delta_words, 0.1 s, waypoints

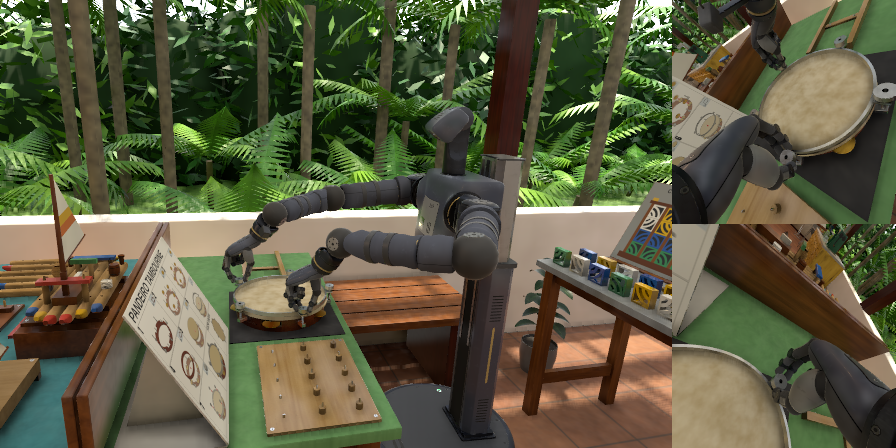R -270 511 1241, 0 100 0, -100 0 -5, 17, tips 14 30 124, 24 62 125, 6 61 125, -10 40 59, -21 40 54. L -64 512 1061, 0 100 0, 91 0 -41, 16, tips 17 -32 124, 23 -62 124, 6 -63 125, -10 -40 59, -22 -40 54. Base. Camera 581, 1 26 97, 100 -4 0

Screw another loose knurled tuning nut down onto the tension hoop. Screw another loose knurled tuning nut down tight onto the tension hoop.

R left 1 near 1 cw 20 close 15t503514496i499492497m500495498r500501497l500500499 L left 2 cw 27 close 14t499485495i499506498m500508497r500499498l500499499 B500500500
